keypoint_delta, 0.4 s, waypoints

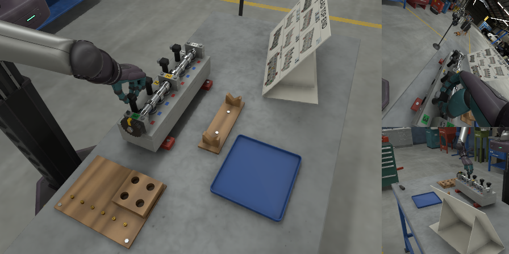R -203 544 588, -2 100 2, 47 -1 88, 20, tips 15 28 124, 24 63 126, 6 63 125, -11 43 56, -22 42 51. Base. Camera 1568, -4 76 65, 100 5 0

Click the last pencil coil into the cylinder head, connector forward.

R500512502506499510493500484t503522493i498486495m499489495r500500500l500500500
